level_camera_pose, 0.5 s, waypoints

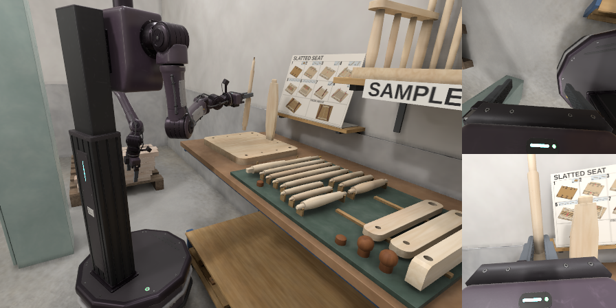R 101 139 1387, 83 -14 54, 55 1 -84, 19. L -535 588 1331, -19 97 13, 58 21 -79, 110. Base. Camera 1162, 1 32 95, 100 -3 0
R525535597583486554555501416019 L366647583481597513558521421110 B500500500

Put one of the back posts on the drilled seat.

R532539612581476554555500417000
